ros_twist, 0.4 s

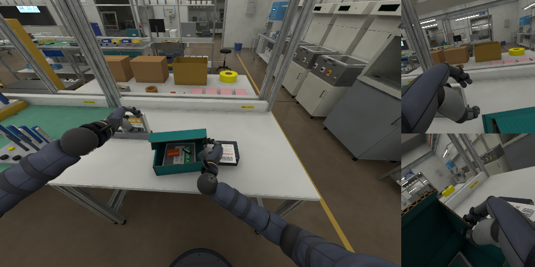R 569 -51 130, 88 40 -27, 44 -89 11, 0, tips 15 39 125, 24 55 126, 6 53 125, -10 43 56, -22 42 51. L 576 226 257, 53 -42 -74, -85 -26 -47, 49, tips 15 -15 124, 23 -79 125, 6 -79 125, -10 -40 66, -22 -39 60. Base. Camera 132 -4 594, 73 -3 -68, -5 -100 0

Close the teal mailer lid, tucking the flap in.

right_twist: {linear: {x: 0.000, y: 0.000, z: 0.000}, angular: {x: 0.00, y: 0.00, z: 0.00}}
right_gripper: {position: 0.000}
right_thumb: {thumb_x: 0.000, thumb_y: 0.000, thumb_z: 0.000}
right_index: {index_x: 0.000, index_y: 0.000, index_z: 0.000}
right_middle: {middle_x: 0.000, middle_y: 0.000, middle_z: 0.000}
right_ring: {ring_x: 0.000, ring_y: 0.000, ring_z: 0.000}
right_little: {little_x: 0.000, little_y: 0.000, little_z: 0.000}
left_twist: {linear: {x: -0.125, y: -0.166, z: 0.032}, angular: {x: 0.50, y: 0.16, z: -0.38}}
left_gripper: {position: 0.049}
left_thumb: {thumb_x: 0.000, thumb_y: 0.000, thumb_z: 0.000}
left_index: {index_x: 0.000, index_y: 0.000, index_z: 0.000}
left_middle: {middle_x: 0.000, middle_y: 0.000, middle_z: 0.000}
left_ring: {ring_x: 0.000, ring_y: 0.000, ring_z: 0.000}
left_little: {little_x: 0.000, little_y: 0.000, little_z: 0.000}
cmd_vel: {linear: {x: 0.000, y: 0.000}, angular: {z: 0.000}}
